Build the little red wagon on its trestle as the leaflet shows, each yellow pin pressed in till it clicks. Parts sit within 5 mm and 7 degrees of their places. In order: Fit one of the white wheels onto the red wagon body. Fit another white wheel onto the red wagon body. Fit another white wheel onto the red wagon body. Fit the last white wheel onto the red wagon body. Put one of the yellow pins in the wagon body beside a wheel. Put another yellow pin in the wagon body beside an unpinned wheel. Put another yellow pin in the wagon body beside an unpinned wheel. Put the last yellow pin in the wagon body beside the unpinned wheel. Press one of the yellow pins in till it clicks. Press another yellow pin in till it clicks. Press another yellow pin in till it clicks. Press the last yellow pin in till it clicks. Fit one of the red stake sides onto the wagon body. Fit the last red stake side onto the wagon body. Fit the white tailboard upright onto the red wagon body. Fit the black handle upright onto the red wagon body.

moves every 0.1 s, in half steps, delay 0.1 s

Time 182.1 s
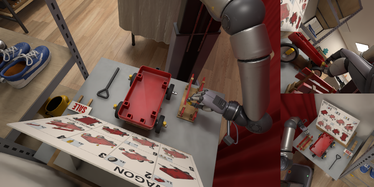C559 R543633314449576540440435546002t513529604i513549605m506538552r491536547e561564335

R491496533466534511500
R491496533468534512500
R491496533468534512500
R491496533468536512500
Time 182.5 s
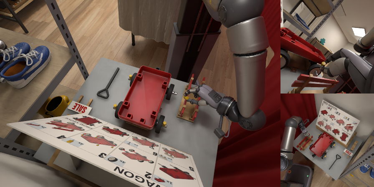C559 R542633319451580534455443569002t514529604i513549605m506538552r491537546e557559335

R491496531466536511500
R491496531466536509500
R491496531466536509500
R491496533468536512500t500510497e461462512
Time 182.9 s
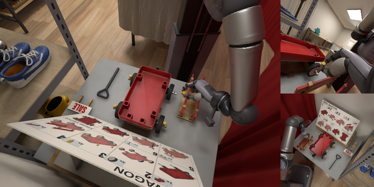C559 R540632323452583528474456586002t514529604i513549605m506538552r491537546e553553336

R491496533468536512500e445466512
R491496533468534512500e430468514
R491496533466534511500e421470515
R491498533466534511500e422474518
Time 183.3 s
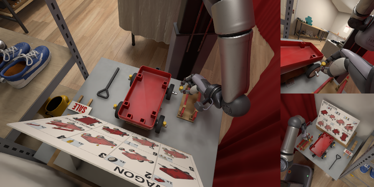C559 R538632328452585522496473596002t514529604i513549605m506538552r491537546e545546338

R493498531468534510500e428474521
R494502529468534510500e433480523
R495514526473530509500e450490517
R497528520479524507500
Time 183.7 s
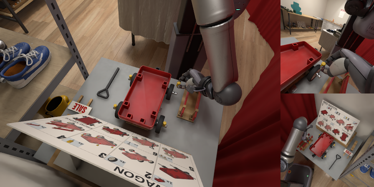C559 R536632333450585515516492598002t513529604i513549605m506538552r491537546e533542341

R498544514488514505500
R500552508
R501546504
R502534501498500499500
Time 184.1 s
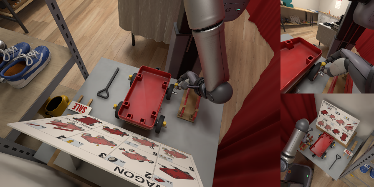C559 R536640335449585513524500597002t513529604i513549605m506538552r491537546e529544341

R502518501
hold
hold
hold
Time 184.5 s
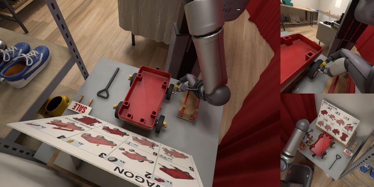C559 R536643335449585512524501597002t513529604i514549605m506538552r491537546e530547340

Rt500507498i501493498
Rt500504499i500496499m500499501r500499501
Rm500499502r500499502
Rm500499503
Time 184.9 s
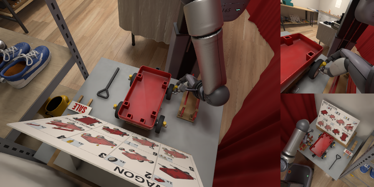C559 R536643335449585512524500597003t513528604i513549605m506538553r491536547e530547340

Rr500499502
hold
R501498502501502498500
R502498501501502496500
R500498500501506490500
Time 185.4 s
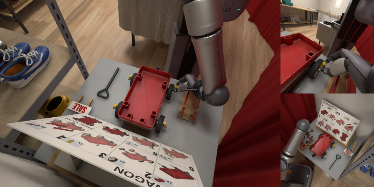C559 R536643335450586513525500597002t513528604i513550605m506537555r491535549e529547340

R500498500501508482500
R500498500501512475500
R501498498502512471500
R501498498501512473500e446514516
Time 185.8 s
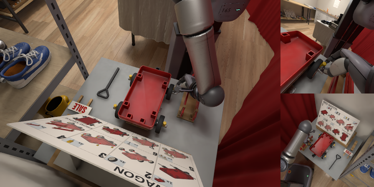C559 R536643335460590516529497596002t513528604i513550605m506537555r491535549e525547341

R500498500502508480500e450516515
R499498502501506488500
hold
hold
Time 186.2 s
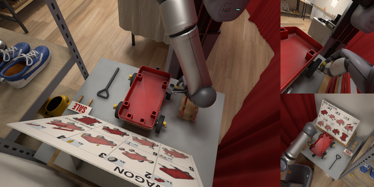C559 R536643335471594518533492594002t513528604i513550605m506537555r491535549e517550344

hold
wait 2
R502500501
R502504501
R502506501499498498500
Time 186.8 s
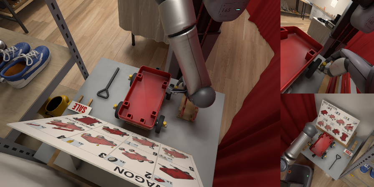C559 R536643335472594518534492594002t513528604i513550605m506537555r491535549e516550344

R502510501
R502510501
R502512501
R502512501
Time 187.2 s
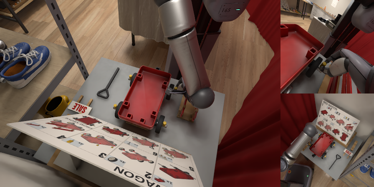C559 R536645335473595518533492594002t513528604i513550605m506537555r491535549e516551343

R502512501
R501510502
R501510502
hold
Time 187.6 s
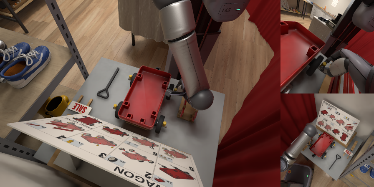C559 R536647335473595518533492594002t513528604i513550605m506537555r491535549e516552343

hold
R504500501
hold
hold
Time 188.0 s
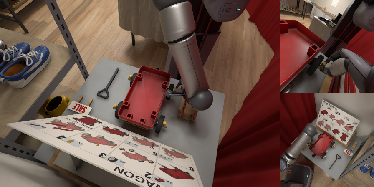C559 R536648335473595518533492594002t513528604i513550605m506537555r491535549e517553342

hold
Rt500503500i500496499m500500501
Rt500501500i500499500m500500501
Rt500499500i500501500m500500499
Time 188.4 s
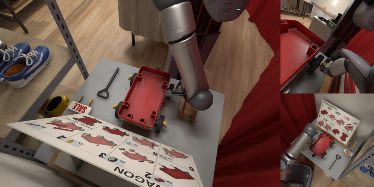C559 R536648335473595518533492594003t513528604i513550605m506537556r491535549e517553342

Rt500498500i500502500m500500499
Rt500497500i500503500
hold
Ri499503500m500500502r500499502
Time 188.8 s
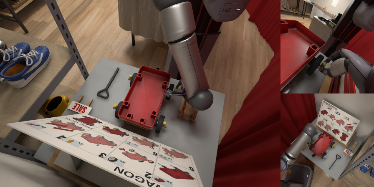C559 R536648335473595518533492594007t513525605i513552606m506537555r491535549e517553342

Rm500500504r500499504
Rr500499504
Ri500501500m499501503r500500504
Rt500497500i500503500m499500502
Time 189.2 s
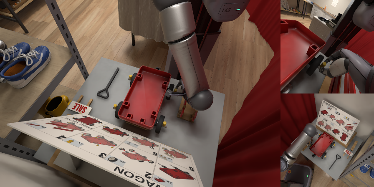C559 R536648335473595518533492594009t513525604i512555606m506537559r491534553e517553342

R501492502
R501482502m500500502
R501468502
R502458501
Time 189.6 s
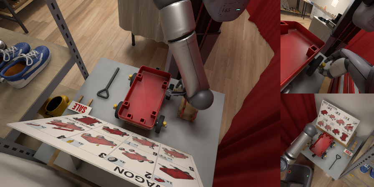C559 R536647335473595518533492594013t512522604i513557606m505537561r491534555e516552343

R502458501m500500501
R501466502
R501478502
hold
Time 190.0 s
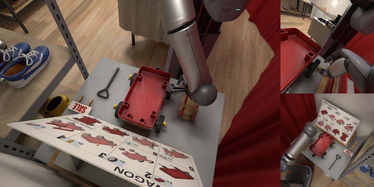C559 R536640335473595517533492594013t512522604i513558606m505537562r491534555e515548345

hold
R502498501
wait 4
Rt500493501i500508500m500501504r500500501
Rt500476501i500526498m499510521r500501513
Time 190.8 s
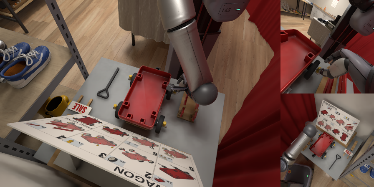C559 R536640335473595518533492594013t512522604i513558606m505537562r491534555e515548345

Rt499461494i501540491m497539534r498521536
Rt499460487i504540485m498565524r498553539
Rt500470484i503524488m499562505r497574516
Ri504513491r500556496
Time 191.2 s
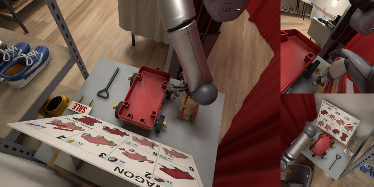C559 R536640335473595518533492594081t512485601i514597598m503573598r489554593e515548345

Rt501494494m501514494
Rt501498497r501509494
R500498500498502499500t500502502i500497503m500497503r500496504
R496488499498506499500t500504504i500496504m500496504r500495504
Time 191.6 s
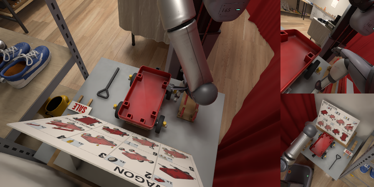C559 R536640335473595518533492594081t513469589i518609590m503610591r489610589e515548345

R488478497497512497500t500504504m500496504r500495504
R476464491497522497500t500503503i500496504m500495504r500496503
R464458488493532494500i500495504
R453462483493540494500t500502501m500497502e437494549
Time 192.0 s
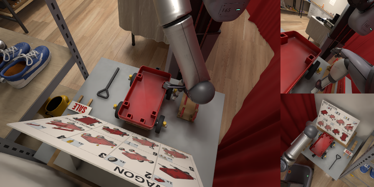C559 R534637334475595518538493592081t513474594i518605594m503605596r489604593e512546348

R449474482491544493500t500503501e428512550
R448486479491546495500t500501500i500498501e433522548
R448494479491548495500t500503502i500496502m500498501
R448496479491548493500t500500501i500499500m500501500
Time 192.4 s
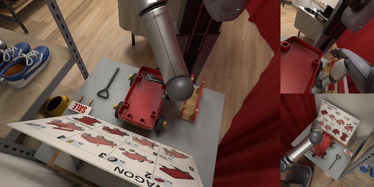C559 R526632331483597518559495580081t513476595i518601597m503602598r489602595e501547356

R448498479491548493500t500501500i500499500m500499500e445532549
R445498480491546493500t500499500i500502499m500501500e447536549
R445498480491546493500t500500499i500502499m500500501
R445498480491546493500t500499500m500501500
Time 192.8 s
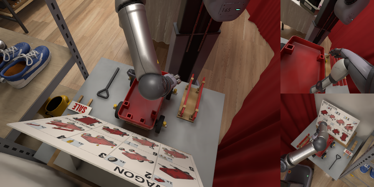C559 R517632327492598517579496561081t513478596i518599598m503602598r489602595e492551364

R448498479490548493500m500499500e464530546
R450498480491548495500e464538548
R447498481491548495500e468534549
R447498481491546493500
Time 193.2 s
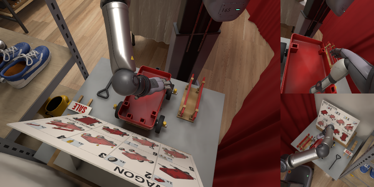C559 R508632323500599513593495537081t513477596i518601597m503601598r489602595e485557371

R447498481490546493500t500501500
R450500480490546493500
R448504479491548493500
R447512481491548493500
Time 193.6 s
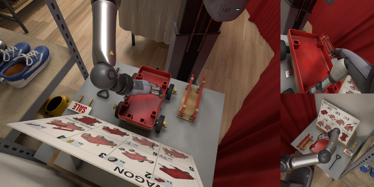C559 R499631319507600507599492511081t513478596i518601597m503601598r489602595e481562378

R449522482491546493500
R459534484493538496500
R468540487495530496500
R479538492496518499500
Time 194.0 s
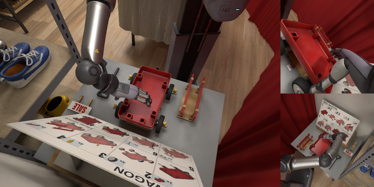C559 R492634316512599500599489487081t513478596i518601597m503601598r489602595e479566382

R491528495e499518498
R498516499498504501500e498514499
hold
hold
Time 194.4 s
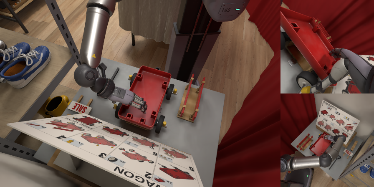C559 R488640314512599497596487477081t513478596i518601597m503601598r489602595e479568382

R502498501500500500500
hold
hold
hold
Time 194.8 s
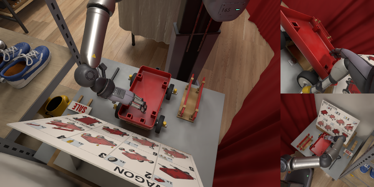C559 R488641314512599497596487477081t513478596i518601597m503601598r489602595e479568382

hold
hold
R504498501
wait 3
R504506499
R505512497
R507516498
R507516498e501508488
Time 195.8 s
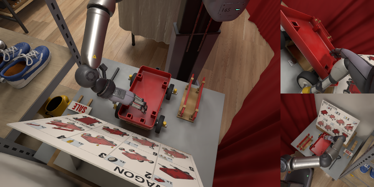C559 R488642314512599497596487477081t513478596i518601597m503601598r489602595e479568381

R506518500e500512492
R504520499e503510490
R504526499e503510488
R504532501e504512485
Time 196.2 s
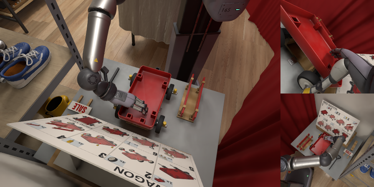C559 R489644314512599497596487477081t513477596i518601597m503601598r489602595e479569380

R502536501e502516486
R501536502t499501501e504516487
R501536502503498497500e503514488
hold
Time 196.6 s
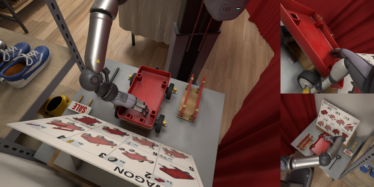C559 R489646313510599496597489476081t514476595i518601597m504603597r489602595e480570379

Rt497503502
Rt496504502m499497503
hold
R498534506t495505503m499496504
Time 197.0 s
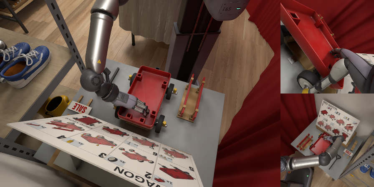C559 R490646313509600496597491477081t515475595i518601597m504604596r489602595e480571378

Rt495506503m499495503
Rt495507503m499494503
Rt494507503
R499524504502500494500t495498499i500509493m499504496r500508493
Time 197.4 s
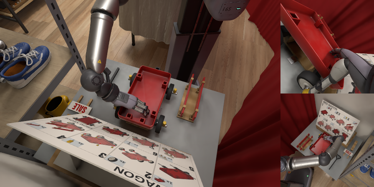C559 R490646313509600496597491477081t514475594i518601597m503604597r489602595e480571378

R502508501501500498500t497495496i500511491m499504494
R505496497500498500500t497495495i500508493m500505494r500507494
R502486499t496497496i500502498m500503497
R503472503t497498497i500499501
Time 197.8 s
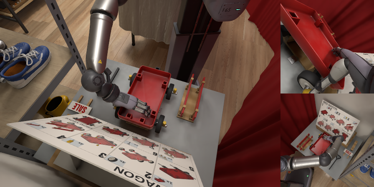C559 R490646313507600497597492476081t513470591i518611589m503609591r489610588e479571380

R505454504t500499498m501501500
R505436504t502504505i500494505m501495505r500495504
R503424503t502504505
R507426512501502498500t502504504i500495504r500496504
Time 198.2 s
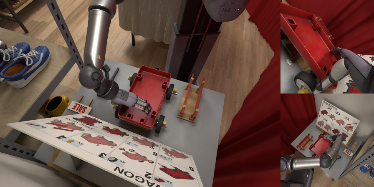C559 R490640313508600497597491477081t511470590i518609591m504610591r489610589e478570383

R512440530501504498500i500496504m500495504r500496504
R521466558501506498500i500496503r500496503
R530498585501510498500t500502501
R539522606501512498500t500503502
